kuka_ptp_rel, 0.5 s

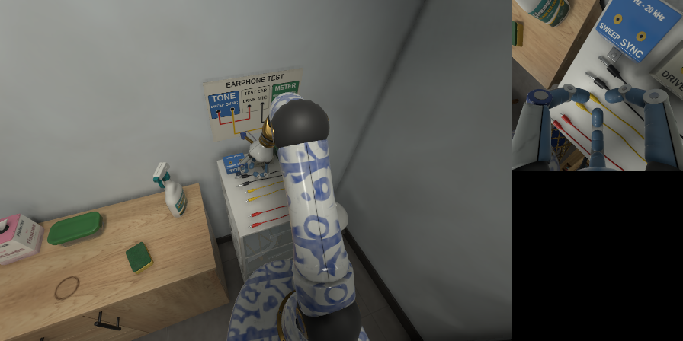R joints -8 38 -15 91 37 61 49, 563 76 75, -2 39 -92, 26 -88 -39, 26, tips 0 -21 133, 18 10 133, -18 10 133. Torso joints 550. Base. Head -9 48. Camera 19 139 693, 66 -10 -74, -16 -99 0

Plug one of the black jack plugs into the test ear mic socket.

PTP_REL {A1 1.89, A2 5.53, A3 1.45, A4 -4.18, A5 2.05, A6 3.76, A7 1.42}
GRIP(25.5)
